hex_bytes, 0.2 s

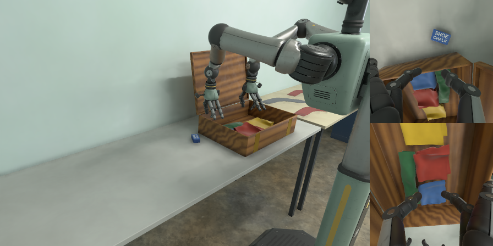R 378 496 1382, -3 100 -4, 63 -1 -78, 40, tips 0 -29 145, 23 101 130, 0 28 147, -23 103 129. L 147 513 1295, 1 100 -2, -39 2 92, 40, tips 0 29 145, 23 -102 129, 0 -28 147, -23 -103 129. Base. Camera 684, 1 41 91, 100 -2 0

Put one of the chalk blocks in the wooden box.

8B78997B6818849818A7A8007F08008008008008008128018008008009618567EC7EA80792DA8380081E8058008008008007F07FF800800800800800800
